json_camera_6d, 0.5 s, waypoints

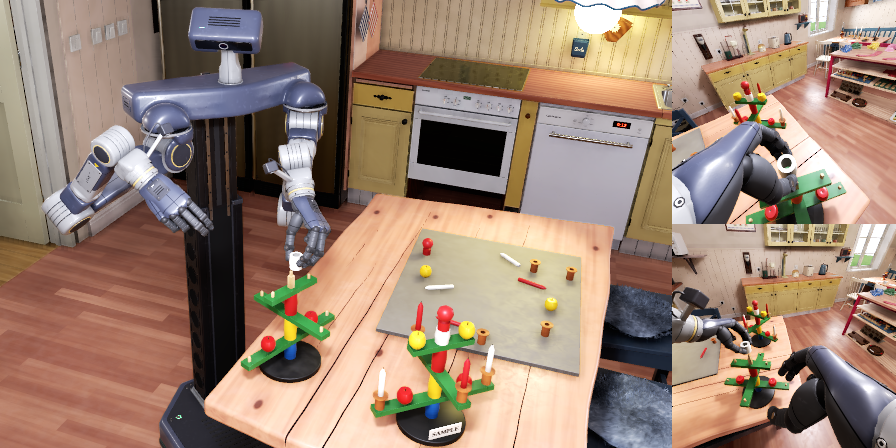R -294 -4 1496, 44 59 68, 57 40 -71, 46, tips 15 16 125, 23 77 126, 6 78 126, -10 40 66, -21 39 59. L -86 76 1526, -34 94 6, -77 -31 56, 22, tips 16 -27 124, 24 -64 125, 6 -65 125, -10 -42 56, -22 -41 51. Base. Camera 1063, 4 -89 -46
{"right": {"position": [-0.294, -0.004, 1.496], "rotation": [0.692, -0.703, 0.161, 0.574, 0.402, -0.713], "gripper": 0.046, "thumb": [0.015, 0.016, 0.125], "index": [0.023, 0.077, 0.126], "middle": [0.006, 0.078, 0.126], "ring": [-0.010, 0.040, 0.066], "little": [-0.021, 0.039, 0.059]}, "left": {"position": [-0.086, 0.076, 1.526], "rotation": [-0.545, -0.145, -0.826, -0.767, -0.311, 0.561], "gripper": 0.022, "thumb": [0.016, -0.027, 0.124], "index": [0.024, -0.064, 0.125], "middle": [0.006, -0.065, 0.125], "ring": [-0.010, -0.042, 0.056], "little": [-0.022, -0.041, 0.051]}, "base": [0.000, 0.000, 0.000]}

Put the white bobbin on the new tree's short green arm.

{"right": {"position": [-0.294, -0.005, 1.497], "rotation": [0.692, -0.703, 0.162, 0.574, 0.400, -0.715], "gripper": 0.046, "thumb": [0.015, 0.016, 0.125], "index": [0.023, 0.077, 0.126], "middle": [0.006, 0.077, 0.126], "ring": [-0.010, 0.041, 0.065], "little": [-0.021, 0.040, 0.059]}, "left": {"position": [-0.095, 0.087, 1.530], "rotation": [-0.548, -0.138, -0.825, -0.766, -0.313, 0.561], "gripper": 0.008, "thumb": [0.017, -0.045, 0.118], "index": [0.023, -0.056, 0.123], "middle": [0.006, -0.056, 0.122], "ring": [-0.011, -0.042, 0.056], "little": [-0.021, -0.041, 0.051]}, "base": [-0.001, 0.000, 0.000]}
